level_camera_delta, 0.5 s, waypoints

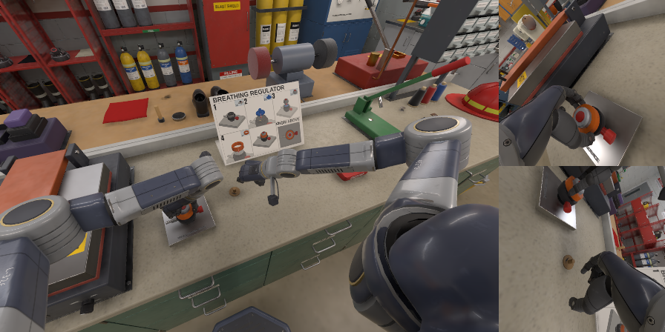R 7 585 455, 6 92 38, -98 -1 18, 36, tips 15 12 125, 15 81 125, 6 44 74, -10 40 66, -21 39 60. L -219 571 331, 0 100 0, 100 0 -3, 56, tips 15 -10 125, 24 -81 125, 6 -81 126, -10 -40 66, -21 -39 59. Base. Head -22 47. Camera 653, 0 73 68, 100 0 0

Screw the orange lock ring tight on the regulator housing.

R500499500500500500499t500500500i500500500m500500500r500500500l500500499 L500500500500569500482t501480498i499510499m500510498r500500497l500500498 B500500500
